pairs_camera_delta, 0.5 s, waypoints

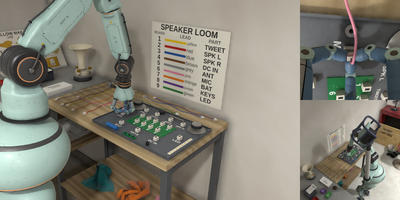R -124 57 1351, -7 81 58, 92 -17 35, 5, tips 0 -12 130, 10 8 132, -5 4 128. Base. Camera 603, 2 -92 -39

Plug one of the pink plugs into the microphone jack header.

position x=-1 y=-1 z=-2 rotation rx=-7.3 ry=+2.8 rz=-0.2 grip=+7 thumb thumb_x=+0 thumb_y=-4 thumb_z=+0 index index_x=+3 index_y=+1 index_z=+0 middle middle_x=-2 middle_y=+2 middle_z=+0 | base forward=+0 left=+0 turn_left=+0.0
